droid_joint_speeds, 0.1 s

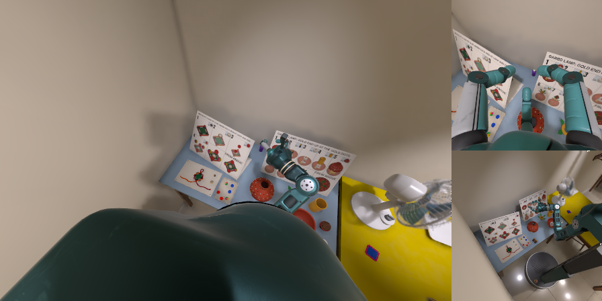R joints 22 6 116 83 -88 74, 533 44 1127, 77 42 -49, 20 -88 -44, 45, tips 0 -31 153, 26 15 153, -27 16 152. Torso joints 797. Base. Camera 92 34 1679, 48 27 -84, 48 -87 0

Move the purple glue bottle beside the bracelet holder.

[0.00, 0.01, -0.01, 0.00, 0.00, 0.01, 0.69, 0.000, 0.000, 0.000, 0.000, 0.000, 0.000, 0.000, 0.000, 0.000, -0.093, 0.000, 0.000, 0.00]
